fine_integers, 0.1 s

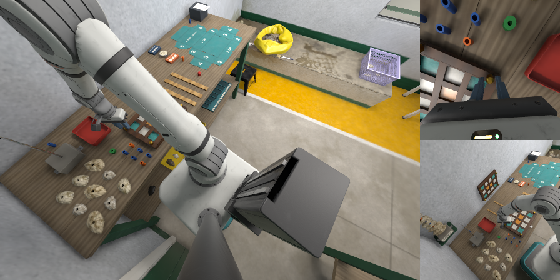R 520 105 871, 0 0 -100, 77 64 0, 25. Base. Camera -38 104 1486, 26 -32 -91, -77 -63 0
52001,10522,87064,13267,28472,-38,2500,0,0,0

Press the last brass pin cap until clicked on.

52012,10524,86682,13268,28473,-36,2500,-15,0,5
